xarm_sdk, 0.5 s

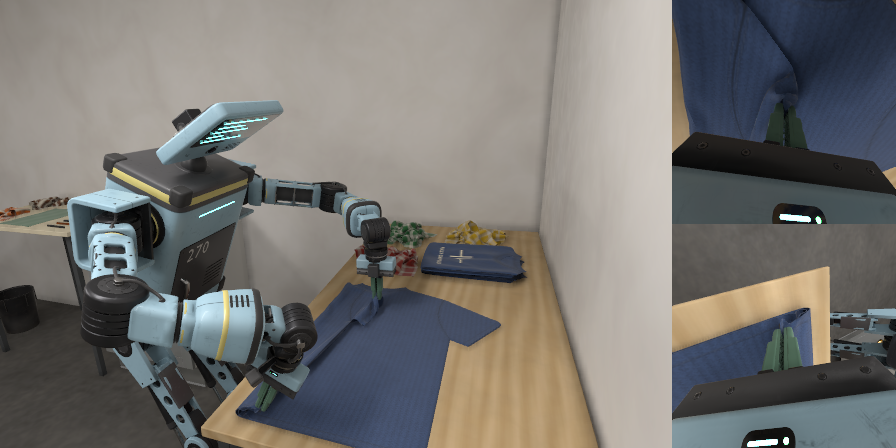R 447 -331 856, -44 0 -90, -90 0 44, 3. L 562 177 868, 1 0 -100, 100 1 1, 4. Base. Camera 854 -949 1448, -33 90 -29, 94 33 -5
right.set_servo_cartesian([446.5, -330.6, 856.2, 154.2, 0.1, -89.8])
right.set_gripper_position(21)
left.set_servo_cartesian([561.9, 176.9, 868.4, 179.7, -0.1, 90.5])
left.set_gripper_position(31)
base.move(0.0, 0.0, 0.0)

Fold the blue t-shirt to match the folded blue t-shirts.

right.set_servo_cartesian([446.5, -330.8, 856.1, 152.0, 0.0, -89.7])
right.set_gripper_position(8)
left.set_servo_cartesian([562.9, 176.6, 860.4, 179.6, -0.3, 90.5])
left.set_gripper_position(10)
base.move(0.1, 0.0, 0.0)
